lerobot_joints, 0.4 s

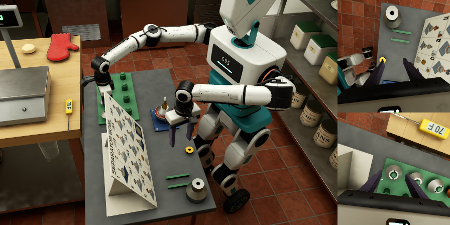R joints 98 17 -111 38 109 -85 29, 639 -234 939, 0 0 -100, -17 -98 0, 84. L joints 127 29 -124 93 -59 77 -42, 482 161 1021, 0 0 -100, 100 -5 0, 68. Torso joints 357. Base. Camera 967 785 1953, -40 -59 -70, -85 53 4
{"right_j1.pos": 98.1, "right_j2.pos": 16.9, "right_j3.pos": -110.6, "right_j4.pos": 37.8, "right_j5.pos": 109.5, "right_j6.pos": -85.3, "right_j7.pos": 28.7, "right_grip.pos": 66, "left_j1.pos": 126.6, "left_j2.pos": 29.0, "left_j3.pos": -123.7, "left_j4.pos": 92.9, "left_j5.pos": -58.6, "left_j6.pos": 76.7, "left_j7.pos": -42.5, "left_grip.pos": 53, "t1.pos": 356.7, "forward.pos": 0.0, "left.pos": 0.0, "turn_left.pos": 0.0}

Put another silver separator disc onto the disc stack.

{"right_j1.pos": 95.9, "right_j2.pos": 17.1, "right_j3.pos": -110.4, "right_j4.pos": 38.2, "right_j5.pos": 108.5, "right_j6.pos": -83.3, "right_j7.pos": 29.0, "right_grip.pos": 66, "left_j1.pos": 126.6, "left_j2.pos": 29.0, "left_j3.pos": -123.7, "left_j4.pos": 93.0, "left_j5.pos": -58.7, "left_j6.pos": 76.7, "left_j7.pos": -42.5, "left_grip.pos": 53, "t1.pos": 356.8, "forward.pos": -0.1, "left.pos": 0.0, "turn_left.pos": 0.0}
